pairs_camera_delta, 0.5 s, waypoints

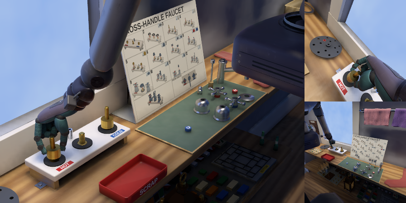R -250 117 1155, -4 92 38, -98 -12 18, 11, tips 0 28 124, 28 64 126, 6 44 69, -10 42 62, -22 40 55. Base. Camera 734, 1 -88 -47

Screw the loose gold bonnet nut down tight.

position x=+1 y=+0 z=+0 rotation rx=+0.0 ry=+0.1 rz=+0.0 grip=-8 thumb thumb_x=+18 thumb_y=+6 thumb_z=-3 index index_x=-12 index_y=-5 index_z=-2 middle middle_x=+0 middle_y=+0 middle_z=+0 ring ring_x=+0 ring_y=+0 ring_z=-1 little little_x=+0 little_y=+0 little_z=+0 | base forward=+0 left=+1 turn_left=+0.0
